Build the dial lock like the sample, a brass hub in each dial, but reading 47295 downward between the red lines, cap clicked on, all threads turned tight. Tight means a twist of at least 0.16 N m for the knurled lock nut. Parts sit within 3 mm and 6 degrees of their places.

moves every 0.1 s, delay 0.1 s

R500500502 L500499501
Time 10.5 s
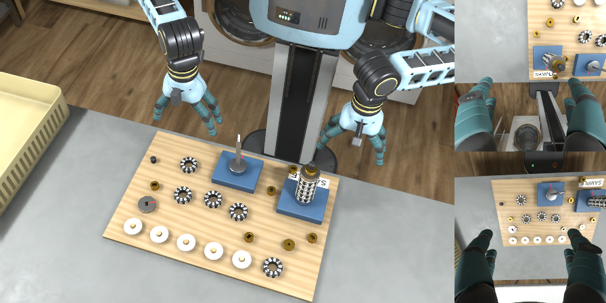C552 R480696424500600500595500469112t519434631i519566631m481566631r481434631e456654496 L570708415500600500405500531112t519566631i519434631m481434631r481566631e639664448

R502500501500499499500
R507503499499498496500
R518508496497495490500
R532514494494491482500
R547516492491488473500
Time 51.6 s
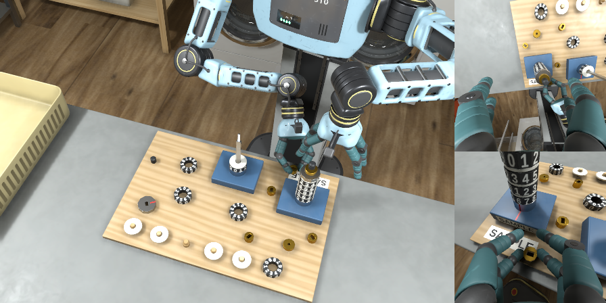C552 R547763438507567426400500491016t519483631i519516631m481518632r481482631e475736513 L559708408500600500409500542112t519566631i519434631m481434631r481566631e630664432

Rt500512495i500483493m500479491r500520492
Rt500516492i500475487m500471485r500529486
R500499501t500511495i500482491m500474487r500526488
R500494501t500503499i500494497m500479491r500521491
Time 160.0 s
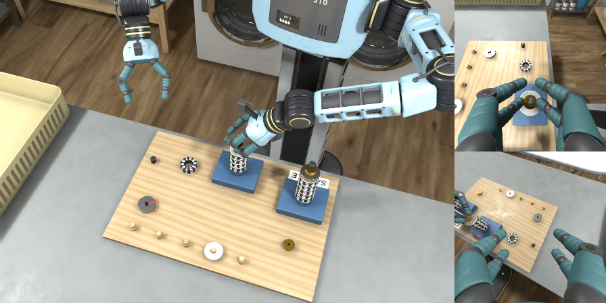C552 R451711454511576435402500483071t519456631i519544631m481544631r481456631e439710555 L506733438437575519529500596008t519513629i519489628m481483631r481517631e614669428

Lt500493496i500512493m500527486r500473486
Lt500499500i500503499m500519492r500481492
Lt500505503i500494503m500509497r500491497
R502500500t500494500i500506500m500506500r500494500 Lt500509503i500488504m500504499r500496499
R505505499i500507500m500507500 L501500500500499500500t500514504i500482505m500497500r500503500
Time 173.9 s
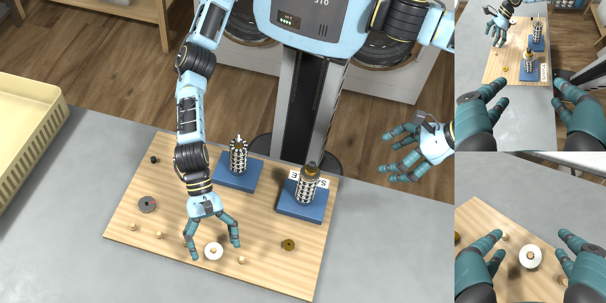C552 R495758377525567430406500467085t519450631i519551631m481550632r481450631e478719492 L589704406437575517526500596072t519544631i519456631m481456631r481544631e667679458

hold
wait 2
R499502502t500511500i500489500m500491500r500510500
R499505502t500512500i500487500m500490500r500512500
R499509502t500512500i500488500m500490500r500511500
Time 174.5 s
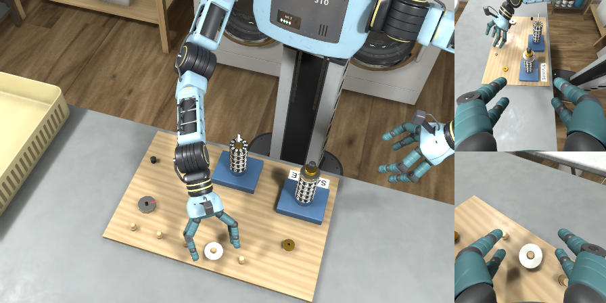C552 R495758377525567430406500467081t519452631i519549631m481549632r481451631e478719492 L589704406437575517526500596072t519544631i519456631m481456631r481544631e667679458

R499511501t500512500i500488500m500490500r500511500
R500511501t500512500i500488500m500489500r500512500
R500509501t500505500i500489500m500489500r500511500
R500505502t500505500i500495500m500495500r500505500
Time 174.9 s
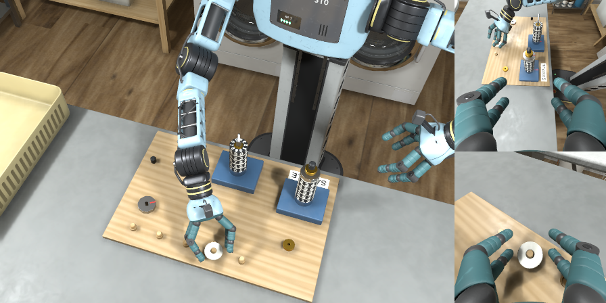C552 R495762377525567430406500467050t519468631i519534631m481536632r481465631e479720492 L589704406437575517526500596072t519544631i519456631m481456631r481544631e667679458

Ri500496500m500494500r500504500
Rt500504499i500496499m500495499r500505499
Rt500509498i500487497m500486497r500514497
Rt500501500i500499500m500497499r500502500
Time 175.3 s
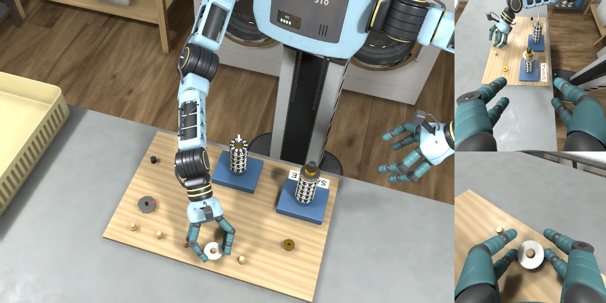C552 R495764377525567430406500467039t519473631i519528631m481529632r481471631e480720492 L589704406437575517526500596072t519544631i519456631m481456631r481544631e667679458

R500498502t500498501i500502501
R500493502e496496499
R500488503
R500478506500501500500m500497499r500502499
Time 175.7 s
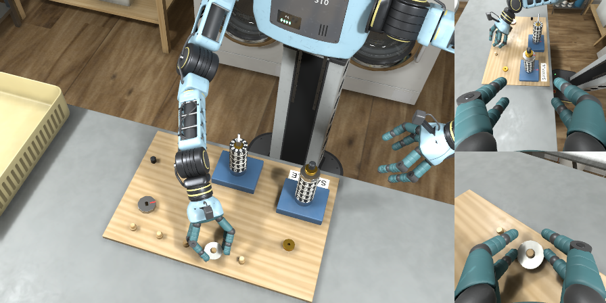C552 R495763377525567430406500467036t519474631i519525631m481529631r481472632e480720492 L589704406437575517526500596072t519544631i519456631m481456631r481544631e667679458

R502470512500503500500m500496500
R505460523500505500500r500503499
R508453533500507500500m500496500
R510450542500508500500
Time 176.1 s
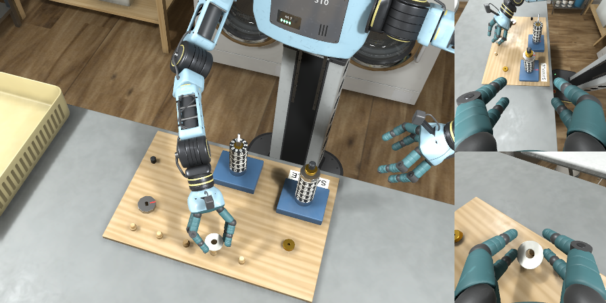C552 R495754380522567429405500470037t519473631i519526631m481528631r481471631e475721496 L589704406437575517526500596072t519544631i519456631m481456631r481544631e667679458

R511450546500508500500m500496499r500504499
R512452549500508500500
R512454550500508500500m500495499e485504517
R513457551500508500500e487502514
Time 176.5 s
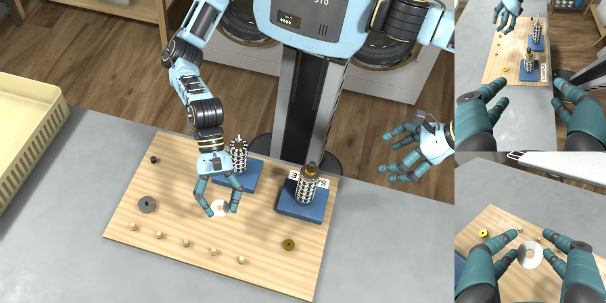C552 R499737395515567427402500479037t519473631i519527631m481528631r481472631e468725504 L589704406437575517526500596072t519544631i519456631m481456631r481544631e667679458

R514458553500507500500r500505500e489500511
R515462556501507499500
R515467558501507499500
R515478559501507500500r500505499
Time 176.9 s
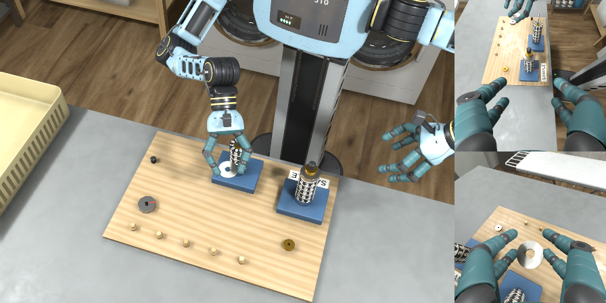C552 R503722413508566426401500488037t519473631i519527631m481528631r481472631e463726509 L589704406437575517526500596072t519544631i519456631m481456631r481544631e666679458

R514490557501507500500m500494499
R511503544501505500500r500506499
R506512529501504500500e497508516
R503517515r500506499
